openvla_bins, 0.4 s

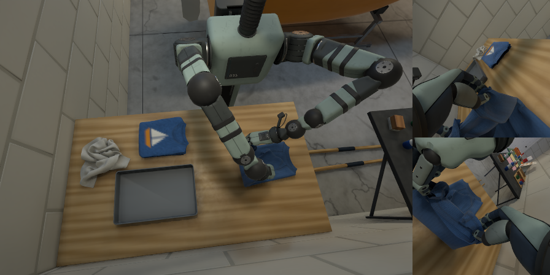R 215 146 822, -19 37 91, 97 -7 23, 2, tips 14 35 103, 18 50 105, 4 50 105, -10 46 102. L 188 20 867, -23 35 91, 97 0 24, 5, tips 13 -33 103, 17 -50 105, 3 -50 105, -10 -46 102. Base. Camera 982, 3 -35 -94

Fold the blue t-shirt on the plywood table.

122 128 127 128 129 131 0 128 128 128 128 128 128 128 128 128 128 128 128 123 127 128 128 129 131 0 128 128 128 128 128 128 128 128 128 128 128 128 129 129 130
